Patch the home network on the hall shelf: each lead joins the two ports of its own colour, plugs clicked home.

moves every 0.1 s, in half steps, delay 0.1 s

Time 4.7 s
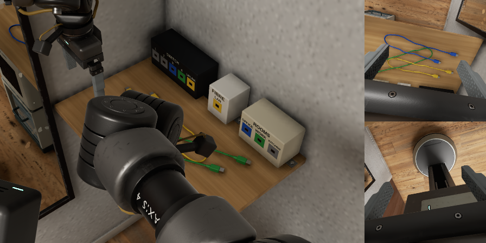C547 R490660350500600500561500421110e515586286 L450673443500600500439500579110e393600416

hold
B500500496
B499500487
B498500473
R503500497 L503498497 B497500459
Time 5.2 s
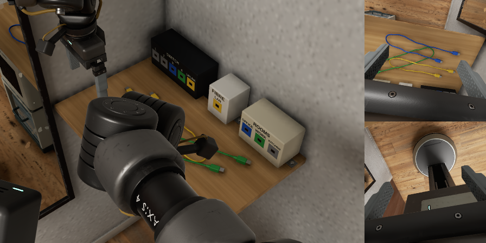C547 R491660348500600500559500419110e515586285 L453673443500600500441500581110e394600416

B496500447
L506498496 B496500438
B495500430
L503500499 B495500424
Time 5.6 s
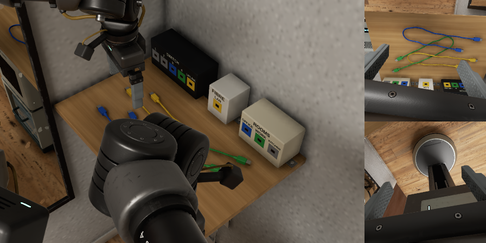C547 R499660338500600500546500411110e512586273 L476673437500600500454500589110e411600420

B495500422
B495500421
B494500423
B494500427
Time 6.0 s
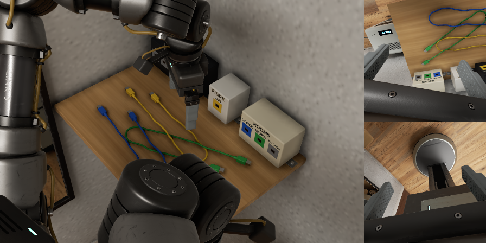C547 R505660321500600500524500403110e504586255 L506673423500600500476500597110e439600421

B495500435
B497500444
B497500455
L498500504 B498500468
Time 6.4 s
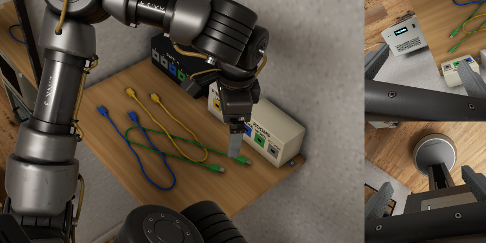C547 R508660307500600500506500400110e494586242 L527673407500600500494500600110e462600417

B498500481
hold
R497500503 L497500503
hold
